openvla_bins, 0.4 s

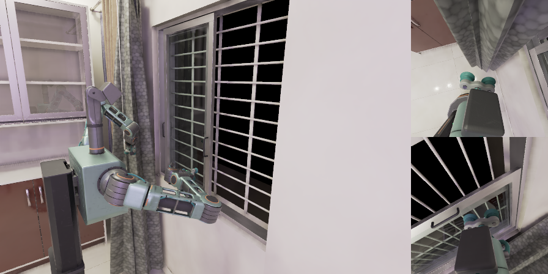R -64 220 1387, 61 10 79, -31 94 13, 40. L -541 114 1691, -26 60 76, 97 14 22, 40. Camera 1697, 2 -97 -23

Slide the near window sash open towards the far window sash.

done
